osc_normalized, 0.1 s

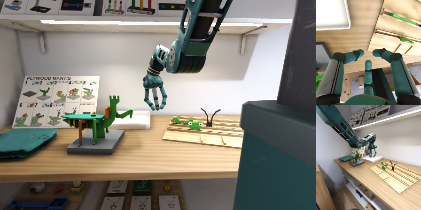R 549 51 892, -22 -15 -96, -61 -75 25, 25, tips 0 -21 152, 18 10 153, -18 10 152. Base. Camera -142 180 1073, 95 -18 -24, -19 -98 0

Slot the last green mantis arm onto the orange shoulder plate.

[0.037, -0.138, -0.038, 0.076, -0.041, -0.035, 0.66, 0.000, 0.000, 0.000, 0.000, 0.000, 0.000, 0.000, 0.000, 0.000, 0.000, 0.000, 0.000]
